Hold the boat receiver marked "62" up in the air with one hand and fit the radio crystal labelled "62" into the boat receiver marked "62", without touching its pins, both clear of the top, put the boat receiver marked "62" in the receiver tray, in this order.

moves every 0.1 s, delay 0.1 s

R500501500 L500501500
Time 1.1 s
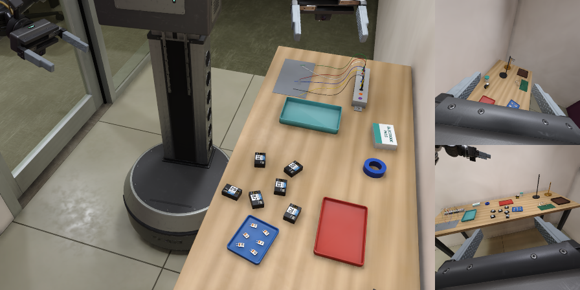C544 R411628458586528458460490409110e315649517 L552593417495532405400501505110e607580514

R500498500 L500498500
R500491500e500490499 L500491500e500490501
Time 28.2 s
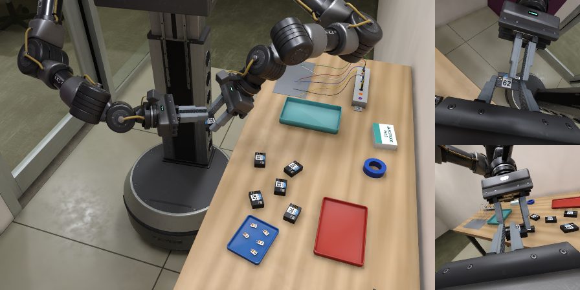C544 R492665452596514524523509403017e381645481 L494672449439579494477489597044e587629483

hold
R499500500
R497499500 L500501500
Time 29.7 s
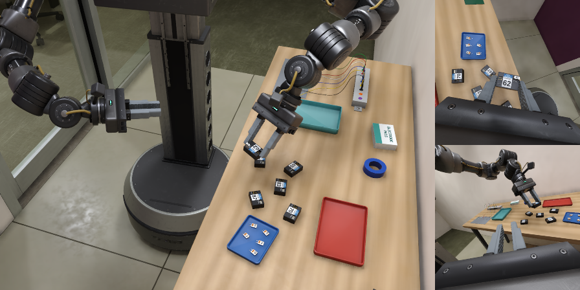C544 R462656444596514524523509403017e359637480 L527674421456580459426494567044e598617495

L538503469498480499500
L538503469499480499500
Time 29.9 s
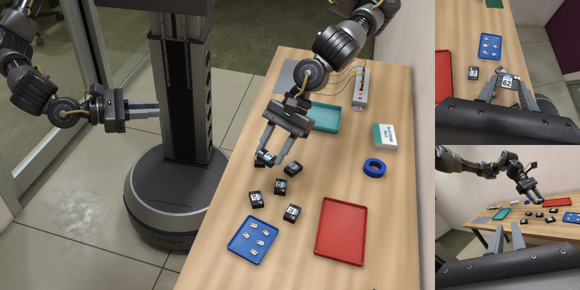C544 R463656444596514524523509403017e359637480 L535675415462579452418495556044e599616496

L538504470499481498500
L537504470498481498500
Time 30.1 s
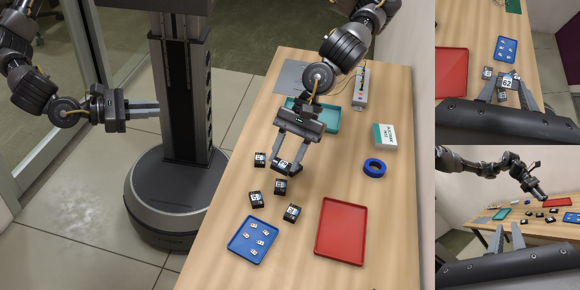C544 R463656444596514524523509403017e359637480 L543675408470579447411496545044e599616496

L537504471498481498500
L538503471499481499500
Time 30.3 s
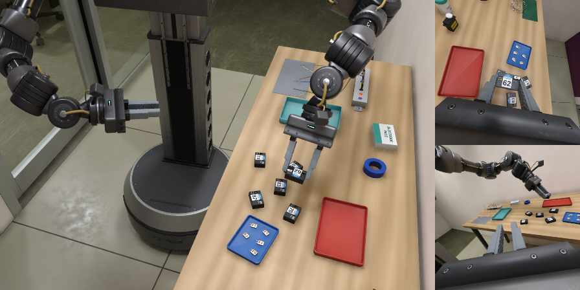C544 R462656444596514524523509403017e359637480 L551676403478579443405497533044e599617495

L538503470499481499500
L537504471499481499500
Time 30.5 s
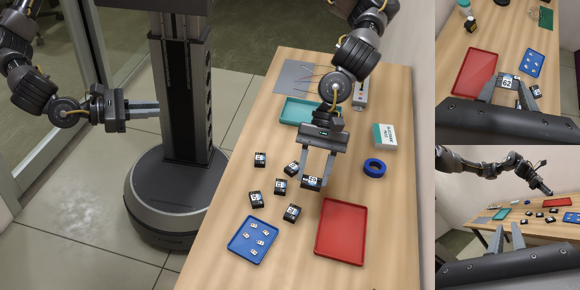C544 R463655444596514524523509403017e359637480 L557676398484579441403497523044e598618494

L535506472498482498500
L532509475499484498500
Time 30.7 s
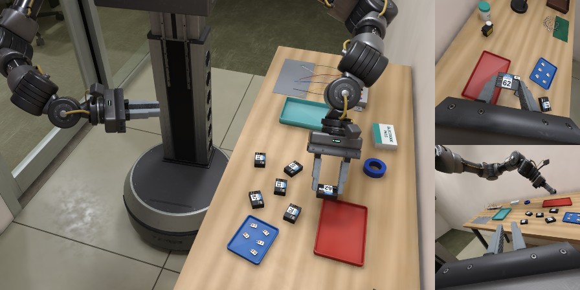C544 R463656444596514524523509403017e359637480 L566678391494578438400499508044e596620492

L525517481499487499500
L517525487499491499500
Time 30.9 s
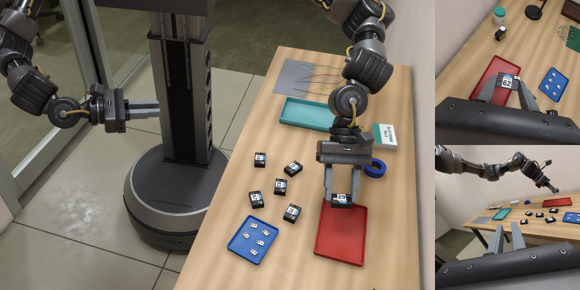C544 R463656444596514524523509403017e359637480 L571681387500578438400499499044e594622490

L509532494499495499500
L503533498
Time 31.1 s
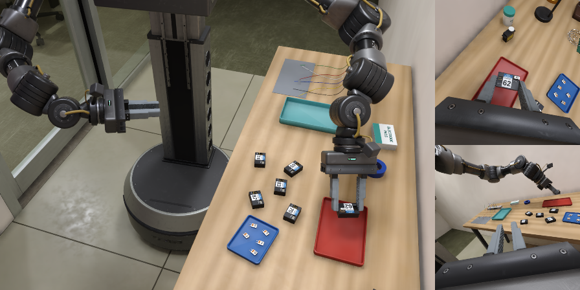C544 R463656444596514524523509403017e359637480 L573686386502578438400500496044e592626489

L499527500
L499516500
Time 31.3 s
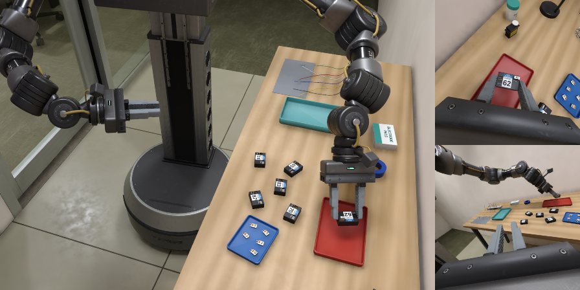C544 R463656444596514524523509403017e359637480 L573692386502578437400500496044e591629489

L499507500
L499503501
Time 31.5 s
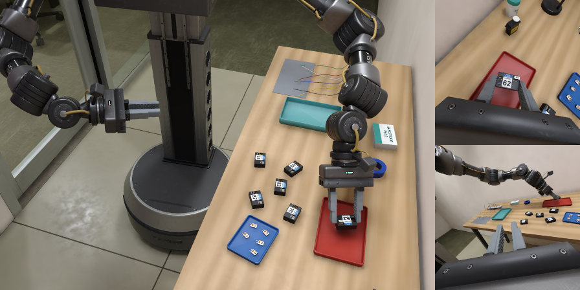C544 R463656444596514524523509403017e359637480 L573693386502578437400500496044e590629490

hold
hold
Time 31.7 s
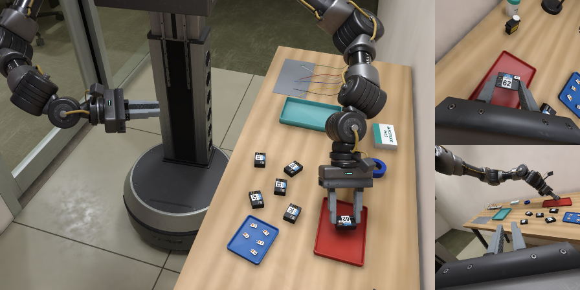C544 R463656444596514524523509403017e359637480 L573693386502578437400500496044e590629490

L500504500
L499508500
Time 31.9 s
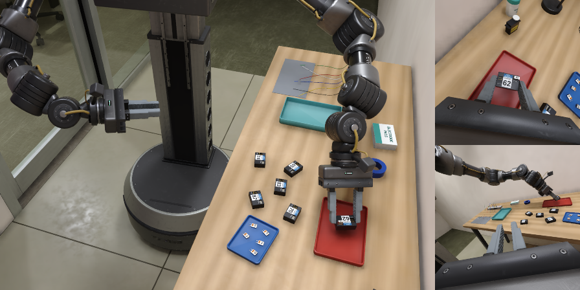C544 R463656444596514524523509403017e359637480 L573694386502578437400500496044e590630490

L499513501
L499516501
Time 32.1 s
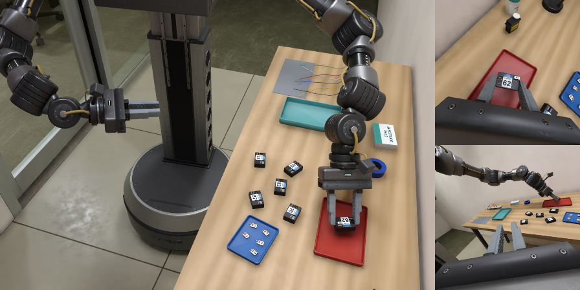C544 R463656444596514524523509403017e359637480 L573697387502578437400500496044e590631490

L499515501
L499512500e495508501
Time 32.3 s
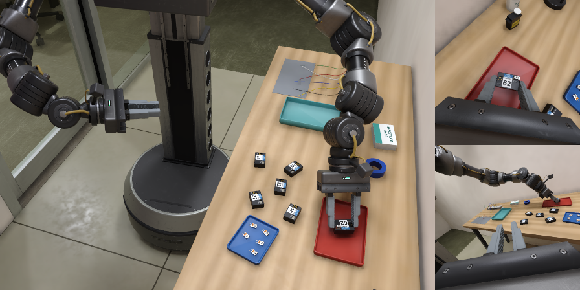C544 R463656444596514524523509403017e359637480 L573699387502578437400500496044e589632490

L500507500e497506501
hold
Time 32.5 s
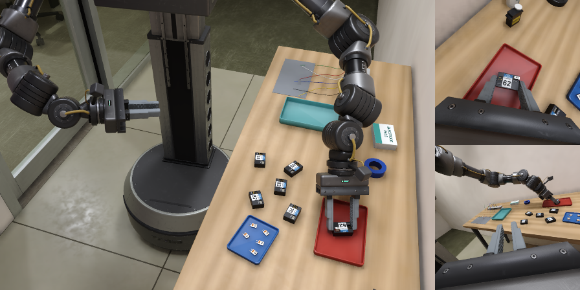C544 R463656444596514524523509403017e359637480 L572701387502578437400500496044e588634490

L500501500
hold
hold
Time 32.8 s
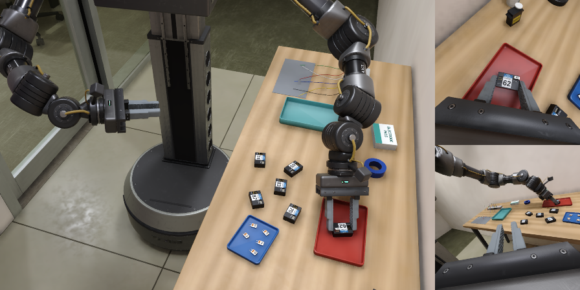C544 R463656444596514524523509403017e359637480 L572701387502578437400500496044e588634490

L500501500500500500514
hold
hold
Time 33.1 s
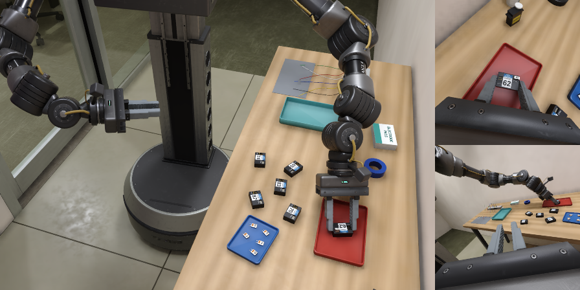C544 R463656444596514524523509403017e359637480 L573701387502578437400500496052e588634490

hold
L500500501
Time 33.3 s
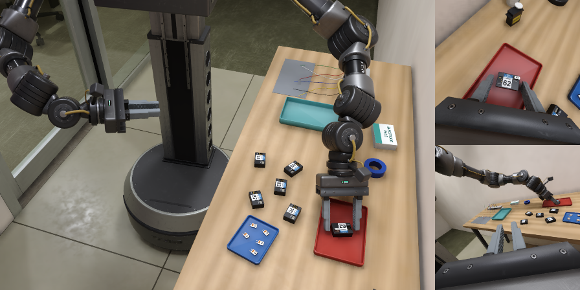C544 R463656444596514524523509403017e359637480 L572701387502578437400500496058e588634490

L500497502
L500492504
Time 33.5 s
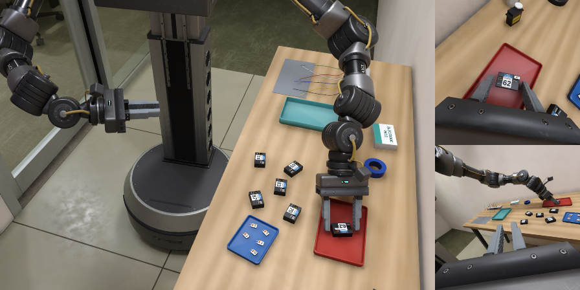C544 R463656444596514524523509403017e359637480 L572700387502578437400500496058e588634490

L500487507
L500480510
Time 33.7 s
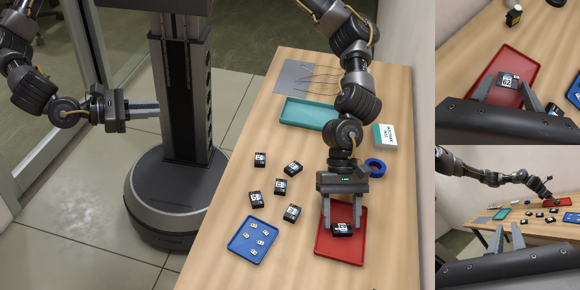C544 R463656444596513524523509403017e359637480 L572697389502578437400500496058e590632491

L499472512
L500464513
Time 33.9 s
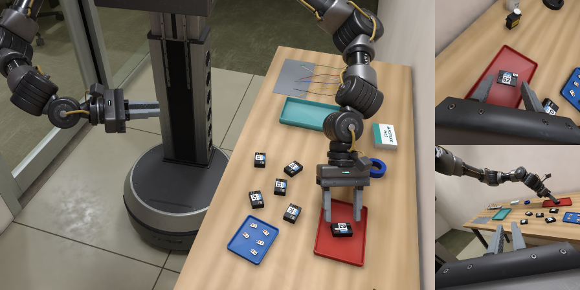C544 R463656444596513524523509403017e359637480 L572692390502578437400500496058e593628493

L500460514
L500459513
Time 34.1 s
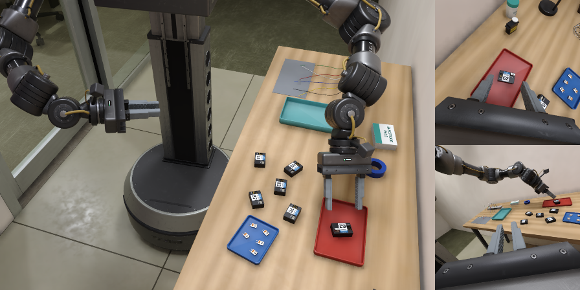C544 R463656444596513524523509403017e359637480 L572682394503578437400500496058e596623494

L499461512
L499469510
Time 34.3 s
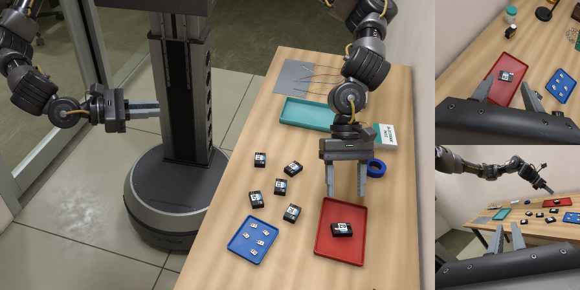C544 R463656444596513524523509403017e359637480 L572674396503578437400500496058e599617495

L499481507
L500489503
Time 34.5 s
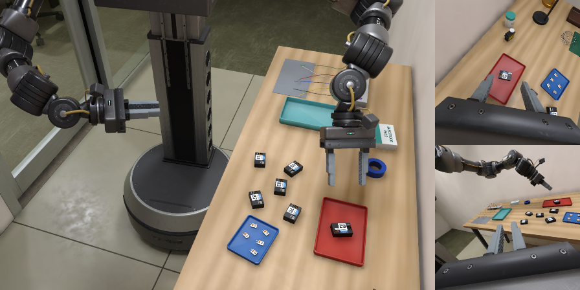C544 R462655444596513524523509403017e359637480 L572670398502578437400500496058e600613496

hold
hold
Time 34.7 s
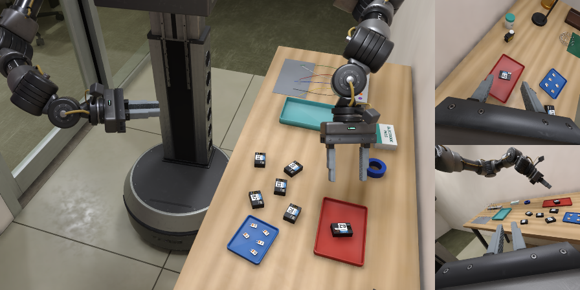C544 R463656444596513524523509403017e359637480 L572670398502578437400500496058e601612496

hold
hold
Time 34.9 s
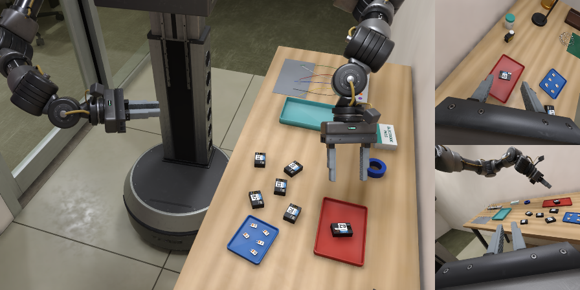C544 R463656444596514524523509403017e359637480 L572670398502578437400500496058e601612496

hold
hold
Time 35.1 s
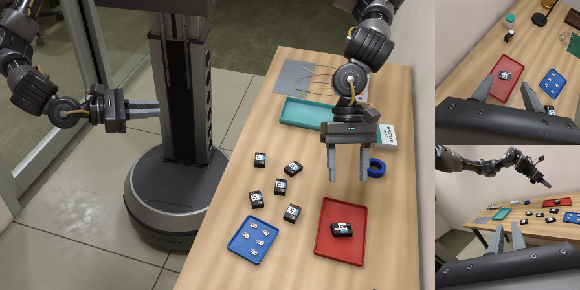C544 R463656444596514524523509403017e359637480 L572670398502578437400500496058e601612496

hold
hold
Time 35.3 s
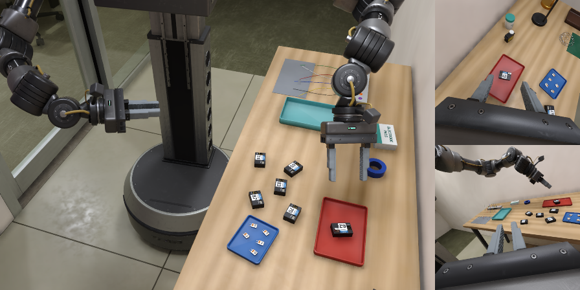C544 R463656444596514524523509403017e359637480 L572670398502578437400500496058e601612496

hold
hold
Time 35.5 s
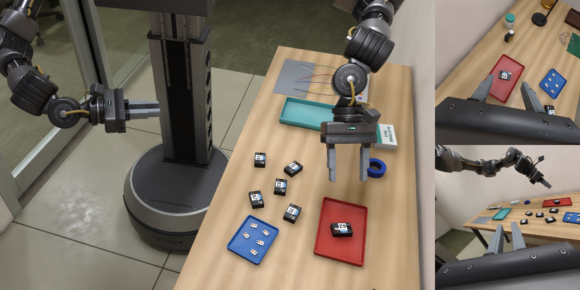C544 R463656444596514524523509403017e359637480 L572670398502578437400500496058e601612496

done
